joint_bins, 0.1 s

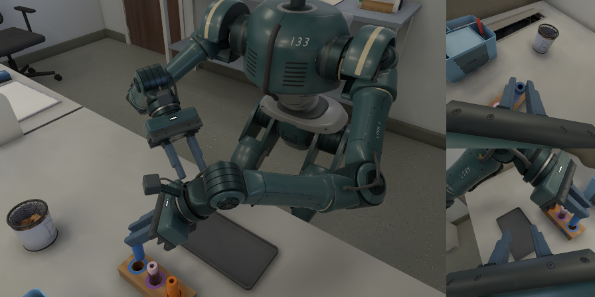R joints 55 21 -42 106 -112 75 -7, 494 30 924, 29 73 -61, 93 -36 1, 36. L joints 61 19 -44 73 -112 62 -20, 652 27 876, 45 -65 -61, -82 -57 0, 19. Torso joints 260. Base. Camera 866 394 1377, -63 -48 -61, -60 80 0

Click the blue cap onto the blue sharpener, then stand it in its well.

128 128 128 128 128 128 128 83 128 128 128 128 127 127 128 0 128 128 128 128
